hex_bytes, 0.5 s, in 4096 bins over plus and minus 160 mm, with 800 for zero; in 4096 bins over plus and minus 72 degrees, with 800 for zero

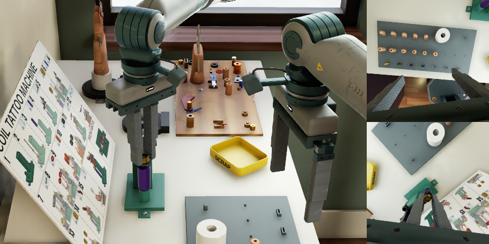R -69 647 984, 0 100 0, -74 0 -67, 22. L 188 590 803, 0 100 0, -26 0 97, 128. Base. Camera 767, 1 50 86, 100 -1 0

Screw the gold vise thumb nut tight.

8067F78038007FDD87E57800800800800800800000800800800
